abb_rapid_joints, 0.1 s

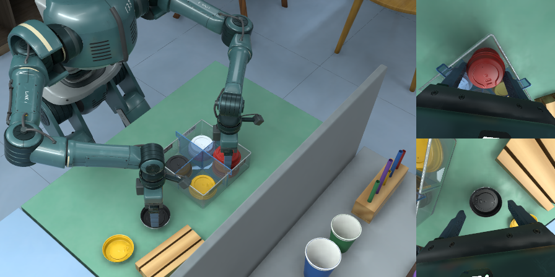R joints 90 45 -103 93 -90 77 4, 492 -234 840, 0 -1 -100, 70 -72 0, 95. L joints 81 14 -88 73 -99 88 -81, 526 40 846, 0 0 -100, 64 -76 0, 82. Torso joints 343. Base. Camera 1116 -802 2072, -41 52 -75, 76 65 3
T_ROB_R: MoveAbsJ [90.5,45.3,-103.3,93.1,-90.5,77.5,3.8], vmax, fine, tool0;
T_ROB_R: g_MoveTo 95.2;
T_ROB_L: MoveAbsJ [80.8,14.0,-87.6,72.6,-98.9,87.5,-81.2], vmax, fine, tool0;
T_ROB_L: g_MoveTo 82.1;
Set_torso [343.4];
Set_base [0.0,0.0,0.0];

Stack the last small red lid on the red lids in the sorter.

T_ROB_R: MoveAbsJ [88.0,44.7,-104.0,92.0,-92.2,75.0,3.8], vmax, fine, tool0;
T_ROB_L: MoveAbsJ [78.3,13.5,-88.9,71.3,-100.6,84.7,-81.6], vmax, fine, tool0;
T_ROB_L: g_MoveTo 80.0;
Set_base [-0.1,0.0,0.0];
